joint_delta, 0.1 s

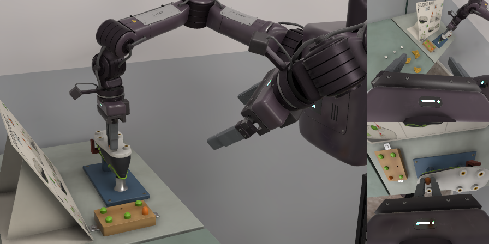R joints 119 45 -125 83 -79 21 122, 546 -324 150, 0 -1 -100, 4 -100 1, 16. L joints 66 82 -30 119 -65 36 -72, 457 205 376, 36 -76 -55, -72 -60 36, 110. Torso joints 724. Base. Camera 809 945 656, -32 -89 -33, -94 34 -1

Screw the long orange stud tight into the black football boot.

R482509529497485483724485 L499501500501501500501500 B500500500
